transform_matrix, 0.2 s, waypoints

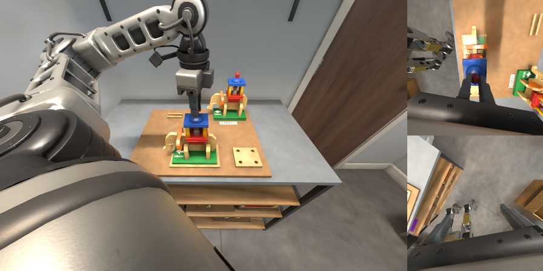R 368 -285 1159, 0 0 -100, 0 -100 0, 110. L 322 304 1094, 0 0 -100, 88 48 0, 17. Base. Head 44 45. Camera 99 57 1320, 51 49 -71, 69 -72 0
right matrix: 1.000 0.001 -0.001 0.368 0.001 -1.000 0.002 -0.285 -0.001 -0.002 -1.000 1.159; gripper: 0.110
left matrix: -0.481 0.877 0.003 0.322 0.877 0.481 0.002 0.304 0.000 0.004 -1.000 1.094; gripper: 0.017
base: 0.000 0.000 0.000
head: 0.768 0.784

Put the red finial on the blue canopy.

right matrix: 1.000 0.001 0.000 0.368 0.001 -1.000 0.002 -0.285 0.000 -0.002 -1.000 1.159
left matrix: -0.481 0.877 -0.003 0.322 0.877 0.481 0.008 0.304 0.008 0.001 -1.000 1.091; gripper: 0.000
